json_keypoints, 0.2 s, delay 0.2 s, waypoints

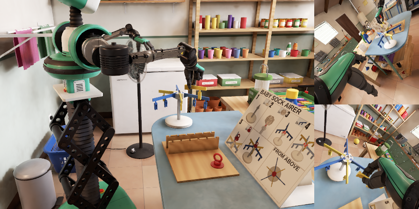R 415 -385 252, 6 10 -99, 87 49 10, 1, tips 15 38 124, 23 55 125, 6 55 125, -10 42 57, -22 41 51. L 495 222 306, 8 -24 -97, -33 91 -26, 96, tips 15 12 123, 21 -106 124, 4 -106 125, -13 -107 122, -28 -104 102. Base. Camera -305 -1292 585, 48 81 -35, 86 -51 -1
{"right": {"points": [407.8, -396.9, 370.8, 405.4, -390.6, 250.5, 424.0, -380.2, 252.6], "thumb": [15.2, 38.3, 124.0], "index": [23.1, 54.9, 125.4], "middle": [6.1, 54.6, 125.3], "ring": [-10.1, 41.6, 56.6], "little": [-21.8, 41.3, 51.3]}, "left": {"points": [485.2, 251.1, 421.6, 475.6, 274.4, 290.7, 513.8, 169.0, 320.5], "thumb": [15.0, 12.0, 123.1], "index": [21.1, -105.7, 124.2], "middle": [4.0, -106.2, 125.3], "ring": [-12.5, -106.9, 121.5], "little": [-28.1, -104.4, 102.2]}, "base": [0.0, 0.0, 0.000]}

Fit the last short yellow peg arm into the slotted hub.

{"right": {"points": [465.9, -310.7, 381.1, 460.1, -305.7, 260.9, 466.3, -286.8, 263.0], "thumb": [17.1, 50.7, 119.5], "index": [21.9, 48.5, 123.2], "middle": [5.4, 48.7, 122.4], "ring": [-10.8, 42.8, 55.3], "little": [-21.0, 40.3, 52.4]}, "left": {"points": [485.2, 251.6, 422.0, 475.2, 274.7, 291.1, 513.8, 169.5, 321.0]}, "base": [0.0, -0.2, 0.000]}
